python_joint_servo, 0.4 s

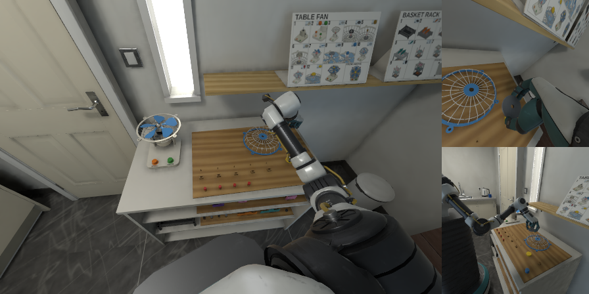R joints 19 42 94 6 -99 67, 444 -561 198, 0 0 -100, 28 -96 0, 45, tips 15 16 124, 24 76 125, 6 76 125, -10 43 56, -22 41 51. Torso joints 384. Base. Head -26 47. Camera 71 -41 705, 60 -30 -74, -44 -90 0
arm.servo_j([0.334, 0.737, 1.639, 0.111, -1.726, 1.168])
arm.gripper.move(0.045)
arm.move_thumb(0.015, 0.016, 0.124)
arm.move_index(0.024, 0.076, 0.125)
arm.move_middle(0.006, 0.076, 0.125)
arm.move_ring(-0.010, 0.043, 0.056)
arm.move_little(-0.022, 0.041, 0.051)
torso.move(0.384)
base.move(0.000, 0.000, 0.000)
head.move(-0.455, 0.822)

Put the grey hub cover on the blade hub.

arm.servo_j([0.471, 0.603, 1.691, 0.007, -1.824, 0.978])
arm.gripper.move(0.030)
arm.move_thumb(0.016, 0.027, 0.123)
arm.move_index(0.024, 0.070, 0.124)
arm.move_middle(0.006, 0.071, 0.124)
arm.move_little(-0.022, 0.042, 0.051)
